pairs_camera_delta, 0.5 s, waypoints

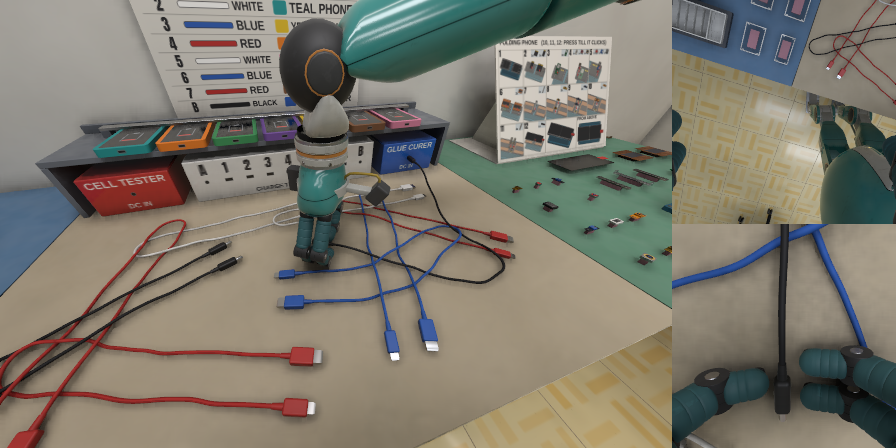R -16 38 357, 0 78 63, -30 60 -74, 17, tips 0 -18 129, 12 17 130, -12 17 130. L -407 -146 -195, 0 78 63, 85 -33 41, 126, tips 0 75 145, 12 -74 147, -12 -74 147. Base. Head -32 39. Camera 254, 0 -78 -63

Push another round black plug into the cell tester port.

R: position x=+1 y=+1 z=+2 rotation rx=+0.0 ry=-0.1 rz=-0.2 grip=-17 thumb thumb_x=+0 thumb_y=+16 thumb_z=-8 index index_x=+0 index_y=-14 index_z=-6 middle middle_x=+0 middle_y=-14 middle_z=-6 | L: position x=+0 y=-1 z=+0 | base forward=+0 left=+0 turn_left=+0.0
